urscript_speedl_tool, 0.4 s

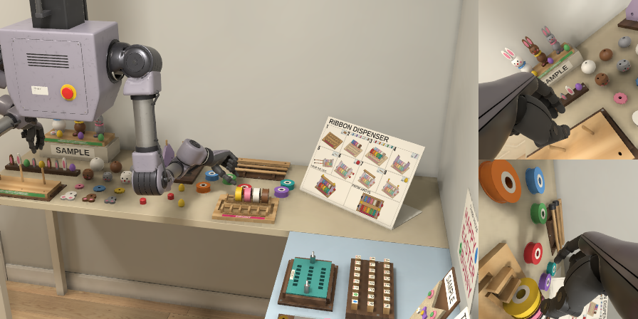R -14 954 2021, 74 66 -13, 20 -4 98, 42, tips 15 7 124, 24 85 126, 5 44 74, -11 40 66, -27 37 59. L -758 874 2105, 0 100 0, -21 0 -98, 20, tips 15 -30 125, 22 -65 126, 5 -64 125, -11 -40 67, -27 -37 59. Base. Camera 1849, 0 40 92, 100 0 0

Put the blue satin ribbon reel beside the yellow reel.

speedl(in_tool([0.062, 0.094, -0.034, 0.02, 0.69, -0.08]), a=5) # right
rq_move(143) # right
set_thumb([0.000, 0.000, 0.000]) # right
set_index([0.000, 0.000, 0.000]) # right
set_middle([0.000, 0.000, 0.000]) # right
set_ring([0.000, 0.000, 0.000]) # right
set_little([0.000, 0.000, 0.000]) # right
speedl(in_tool([0.000, 0.000, 0.000, 0.00, 0.00, 0.00]), a=5) # left
rq_move(201) # left
set_thumb([0.000, 0.000, 0.000]) # left
set_index([0.000, 0.000, 0.000]) # left
set_middle([0.000, 0.000, 0.000]) # left
set_ring([0.000, 0.000, 0.000]) # left
set_little([0.000, 0.000, 0.000]) # left
set_base([0.000, 0.000, 0.000])
